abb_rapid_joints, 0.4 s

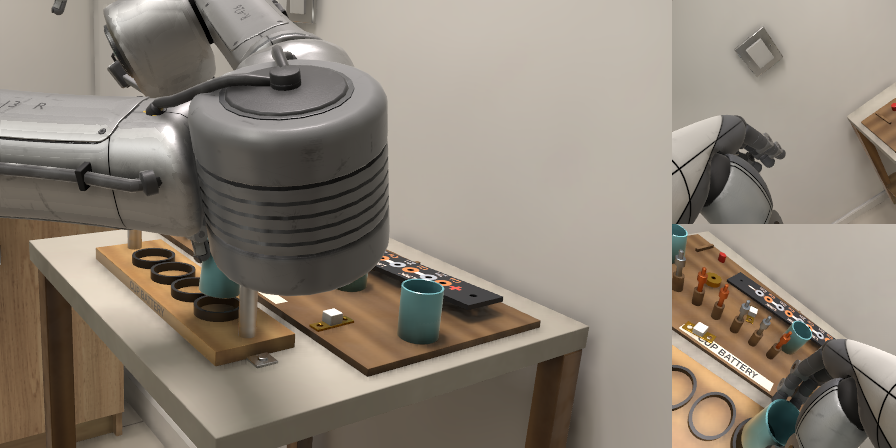R joints 67 70 -44 129 -107 94 -109, 477 -198 88, -11 0 -99, 99 -1 -11, 36, tips 14 23 134, 26 75 135, 7 76 135, -11 47 60. L joints 77 90 -36 125 91 -92 57, 539 342 305, 0 0 -100, -100 0 0, 104, tips 9 10 133, 25 -112 135, 6 -113 135, -11 -113 131. Torso joints 587. Base. Camera 111 -868 343, 58 76 -28, 81 -59 7
T_ROB_R: MoveAbsJ [67.3,69.9,-43.8,129.3,-107.4,94.3,-109.1], vmax, fine, tool0;
T_ROB_R: g_MoveTo 36.1;
T_ROB_R: Set_thumb [14.1,23.1,133.6];
T_ROB_R: Set_index [26.3,75.2,135.1];
T_ROB_R: Set_middle [7.0,75.6,135.3];
T_ROB_R: Set_ring [-10.7,46.9,60.3];
T_ROB_L: MoveAbsJ [77.5,90.1,-35.8,125.3,91.4,-91.6,56.6], vmax, fine, tool0;
T_ROB_L: g_MoveTo 103.7;
T_ROB_L: Set_thumb [8.8,10.0,133.1];
T_ROB_L: Set_index [24.9,-112.4,134.9];
T_ROB_L: Set_middle [6.5,-112.6,135.3];
T_ROB_L: Set_ring [-11.3,-113.2,131.3];
Set_torso [587.4];
Set_base [0.0,0.0,0.0];

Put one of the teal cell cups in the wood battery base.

T_ROB_R: MoveAbsJ [67.5,69.6,-43.9,129.2,-107.0,94.7,-108.8], vmax, fine, tool0;
T_ROB_R: g_MoveTo 21.3;
T_ROB_R: Set_thumb [16.1,40.0,129.7];
T_ROB_R: Set_index [25.1,67.1,133.2];
T_ROB_R: Set_middle [6.8,66.9,132.8];
T_ROB_R: Set_ring [-10.7,46.2,60.6];
Set_base [-0.1,-0.2,0.0];
